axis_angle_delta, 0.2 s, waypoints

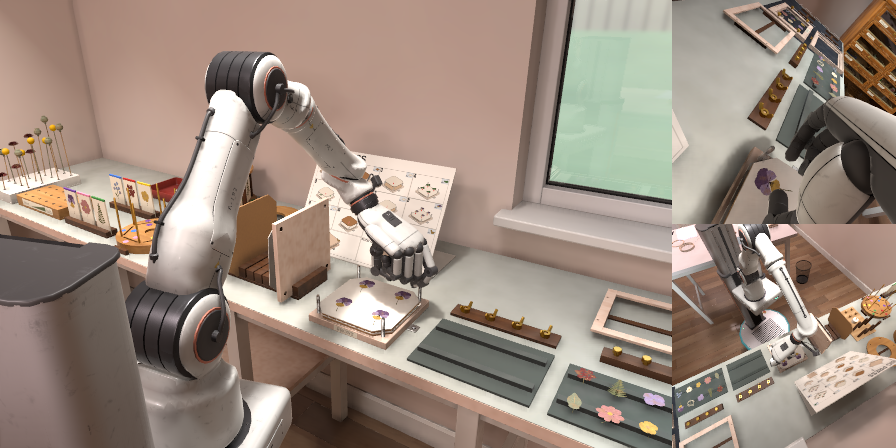R 589 -219 64, -1 -2 -100, -33 -95 2, 25, tips 24 34 155, 24 99 156, 9 61 105, -14 57 94, -31 56 84. Base. Camera -453 -385 664, 88 27 -39, 28 -96 -2

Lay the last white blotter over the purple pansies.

position: -2.5 2.4 3.1; rotation: 0.12 0.02 0.99 5.1; thumb: 0.0 0.0 0.0; index: 0.0 0.0 0.0; middle: 0.0 0.0 0.0; ring: 0.0 0.0 -0.1; little: 0.1 0.0 0.0
base: 0.0 0.0 0.0
